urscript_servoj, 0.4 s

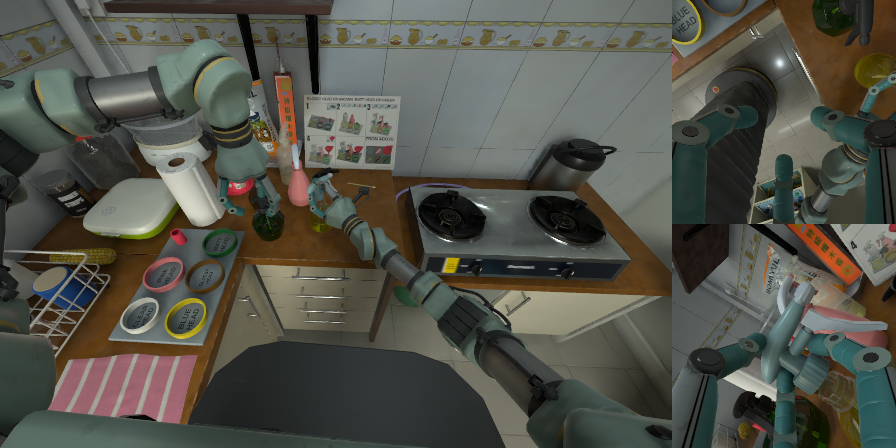R joints 39 6 -55 64 -140 -11 -2, 675 108 166, 73 68 9, 9 4 -100, 34, tips 0 -26 151, 26 17 147, -15 11 147. L joints 102 43 -93 108 -117 112 32, 472 202 298, 0 -1 -100, 100 4 0, 54, tips 0 35 146, 30 -17 147, -30 -17 147. Torso joints 499. Base. Head 5 49. Camera 105 8 672, 65 5 -75, 8 -100 0
servoj([0.6861, 0.0995, -0.9552, 1.1094, -2.4521, -0.1932, -0.0282]) # right
rq_move(193) # right
set_thumb([0.000, -0.026, 0.151]) # right
set_index([0.026, 0.017, 0.147]) # right
set_middle([-0.015, 0.011, 0.147]) # right
servoj([1.7813, 0.7461, -1.6279, 1.8912, -2.0361, 1.9473, 0.5523]) # left
rq_move(158) # left
set_thumb([0.000, 0.035, 0.146]) # left
set_index([0.030, -0.017, 0.147]) # left
set_middle([-0.030, -0.017, 0.147]) # left
set_torso([0.499])
set_base([0.000, 0.000, 0.0000])
set_head([0.0800, 0.8503])

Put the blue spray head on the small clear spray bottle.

servoj([0.6676, 0.0940, -0.9403, 1.1048, -2.4536, -0.1945, -0.0477]) # right
rq_move(221) # right
set_thumb([0.000, -0.022, 0.150]) # right
set_index([0.023, 0.015, 0.147]) # right
set_middle([-0.012, 0.007, 0.146]) # right
rq_move(157) # left
set_index([0.030, -0.018, 0.147]) # left
set_middle([-0.030, -0.018, 0.147]) # left
set_base([0.000, 0.000, -0.0001])
